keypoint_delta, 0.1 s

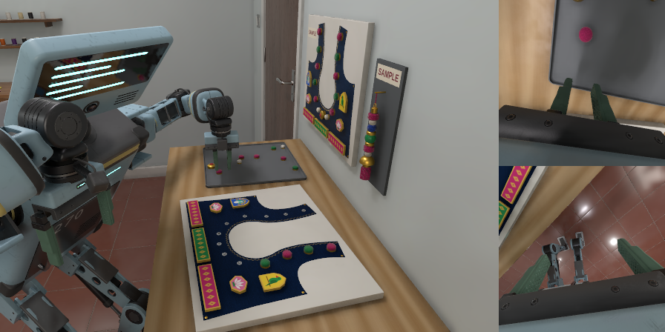R -294 372 502, 0 100 0, -36 0 -93, 110. L -99 524 1098, 0 100 0, 99 0 15, 32. Base. Camera 590, -1 43 90, 100 1 0

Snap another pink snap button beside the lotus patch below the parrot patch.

R500500500 L488510541500499502500499501 B500500500
